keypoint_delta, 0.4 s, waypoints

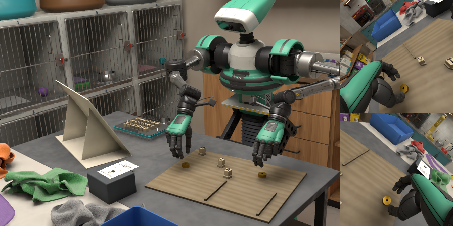R 12 601 1350, 4 100 -7, -57 -4 -82, 38, tips 15 20 124, 24 73 125, 7 73 125, -10 40 66, -22 39 60. L 272 598 1245, -9 100 0, 57 5 82, 38, tips 15 -20 124, 24 -73 126, 6 -73 125, -10 -40 66, -21 -40 60. Base. Camera 667, -2 32 95, 100 6 0

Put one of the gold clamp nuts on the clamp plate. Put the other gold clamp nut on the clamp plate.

R504539496503500504498500496t500501500i500500500r500500499l500500500 L501539497503501506498501498t500499500i500500500m500500500r500500499l500500500 B500500500
